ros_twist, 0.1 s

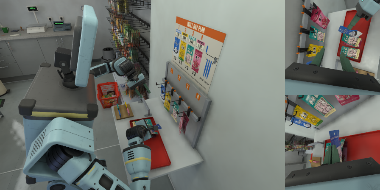R 439 -22 948, 59 56 -58, 19 -80 -57, 2. L 452 127 1101, 45 -36 -81, -86 8 -51, 50. Base. Camera 207 -622 1674, 24 77 -59, 96 -29 0

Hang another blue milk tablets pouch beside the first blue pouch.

right_twist: {linear: {x: 0.014, y: 0.075, z: 0.087}, angular: {x: 0.05, y: -1.29, z: 0.39}}
right_gripper: {position: 0.000}
left_twist: {linear: {x: 0.000, y: 0.000, z: 0.000}, angular: {x: 0.00, y: 0.00, z: 0.00}}
left_gripper: {position: 0.050}
cmd_vel: {linear: {x: 0.000, y: 0.000}, angular: {z: 0.00}}
